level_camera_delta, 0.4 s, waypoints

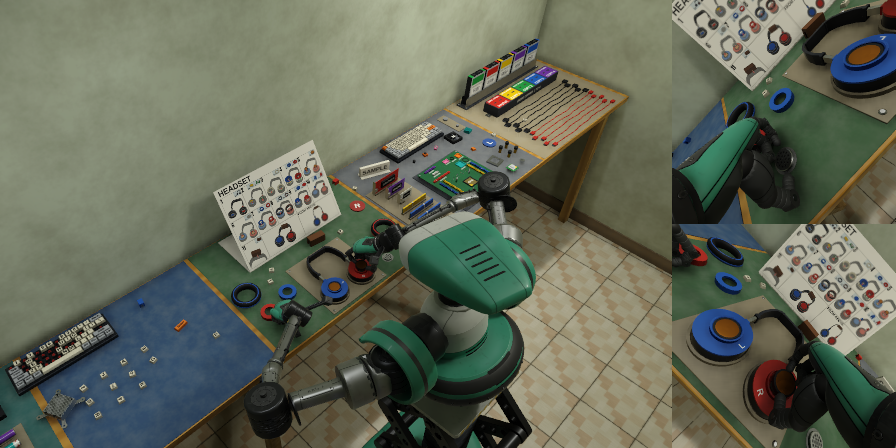R 81 1388 1230, -2 100 3, -84 -3 55, 21, tips 17 22 107, 17 71 107, 7 45 62, -10 43 56, -22 42 51. L -142 1429 1025, 0 100 1, 47 0 -88, 29, tips 16 -16 107, 16 -77 107, 6 -43 74, -10 -40 66, -21 -39 60. Base. Camera 1426, 0 70 72, 100 0 0

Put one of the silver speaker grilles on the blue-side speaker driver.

R500504500500500500485t500506499i501493498m500499501r500500500l500500500 L500501500500500500501t500500500i500500500m500500500r500500500l500500500 B500500500
